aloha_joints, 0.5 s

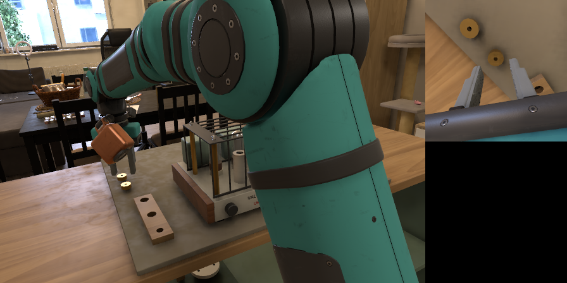R joints 13 19 86 0 76 -146, 818 -174 70, -1 0 -100, -72 -69 0, 39. Camera 146 177 399, 65 -67 -35, -73 -68 -6
[0.225, 0.324, 1.495, -0.001, 1.324, -2.556, 0.35]

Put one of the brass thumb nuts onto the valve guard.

[0.225, 0.325, 1.500, 0.000, 1.317, -2.566, 0.35]
